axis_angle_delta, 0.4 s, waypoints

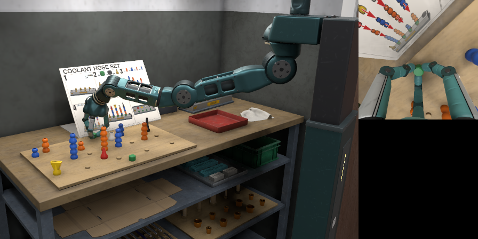R 708 293 29, 21 0 -98, -98 -2 -21, 18, tips 0 -17 151, 15 9 151, -15 9 151. Base. Camera -364 1250 548, 54 -78 -31, -82 -57 2

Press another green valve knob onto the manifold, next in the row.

position: -0.1 -0.2 1.5; rotation: 0.53 0.80 -0.28 0.3; gripper: 1.3; thumb: 0.0 2.5 -1.6; index: -3.2 -1.8 -2.5; middle: 3.2 -1.8 -2.5
base: 0.0 0.0 0.0
